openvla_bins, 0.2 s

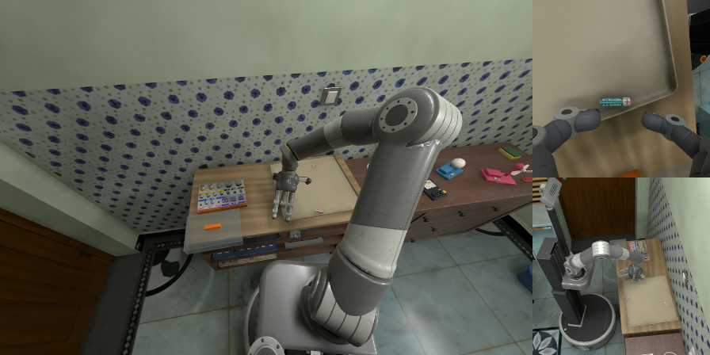R 89 102 873, -3 71 70, -20 68 -70, 48, tips 0 -37 158, 30 124 157, 0 35 160, -30 122 159. Base. Camera 1651, 0 -63 -78

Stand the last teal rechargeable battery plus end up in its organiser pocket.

131 131 132 128 126 125 81 128 128 128 128 128 128 128 128 128 128 128 128 128 128 128
